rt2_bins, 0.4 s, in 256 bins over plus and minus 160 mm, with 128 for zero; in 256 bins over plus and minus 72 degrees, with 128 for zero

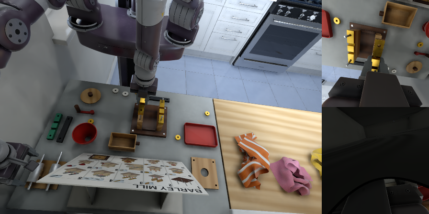R 571 -291 77, 0 -1 -100, -100 0 0, 86. L 288 70 162, 0 0 -100, -1 -100 0, 22. Base. Camera 684 82 716, -56 10 -83, -5 99 15

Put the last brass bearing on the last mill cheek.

0 128 128 128 128 128 128 22 130 128 108 128 127 129 255 128 128 128
